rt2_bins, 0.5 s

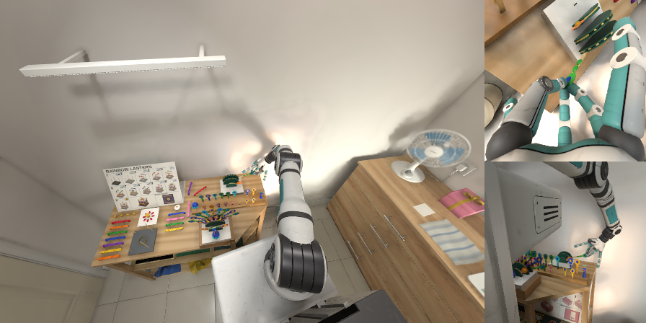R 702 -160 86, 13 59 -80, 98 -20 1, 2, tips 0 -8 147, 99 -32 140, 6 7 147, -7 7 147, -99 -32 140. Base. Camera 19 159 1038, 63 -22 -74, -32 -95 0

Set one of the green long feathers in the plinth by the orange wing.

0 128 131 127 124 135 123 255 128 128 128 128 128 128 128 128 128 128 128 128 128 128 128 128 128 128
